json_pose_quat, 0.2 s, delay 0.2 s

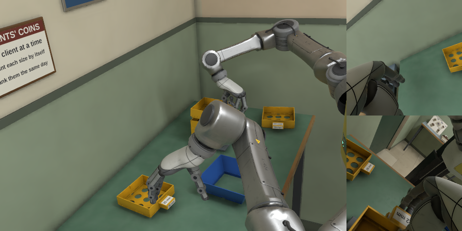R 453 -429 147, 10 3 -99, -93 35 -9, 32, tips 14 23 134, 26 72 135, 7 72 135, -11 47 60. L 580 215 240, 0 0 -100, -100 0 0, 104, tips 9 10 133, 25 -112 135, 6 -113 135, -11 -113 131. Base. Camera 438 927 807, 17 -88 -44, -98 -14 -10
{"right": {"position": [0.453, -0.429, 0.147], "rotation": [0.050, -0.572, 0.819, -0.019], "gripper": 0.032, "thumb": [0.014, 0.023, 0.134], "index": [0.026, 0.072, 0.135], "middle": [0.007, 0.072, 0.135], "ring": [-0.011, 0.047, 0.060]}, "left": {"position": [0.580, 0.215, 0.240], "rotation": [0.000, 0.707, -0.707, -0.001], "gripper": 0.104, "thumb": [0.009, 0.010, 0.133], "index": [0.025, -0.112, 0.135], "middle": [0.006, -0.113, 0.135], "ring": [-0.011, -0.113, 0.131]}, "base": [0.000, 0.000, 0.000]}

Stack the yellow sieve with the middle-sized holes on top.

{"right": {"position": [0.454, -0.428, 0.144], "rotation": [0.024, -0.573, 0.819, -0.016], "gripper": 0.018, "thumb": [0.016, 0.066, 0.117], "index": [0.023, 0.050, 0.127], "middle": [0.006, 0.052, 0.127]}}
